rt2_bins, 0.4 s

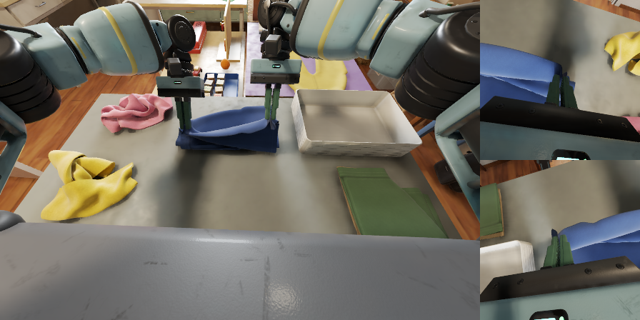R 519 -65 127, -61 0 -80, 0 100 0, 4. L 517 170 83, -64 -1 -77, -1 100 0, 5. Base. Camera 203 2 425, 51 2 -86, 4 -100 0

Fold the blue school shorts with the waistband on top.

0 153 128 111 129 111 128 255 141 128 116 128 127 128 255 128 128 128
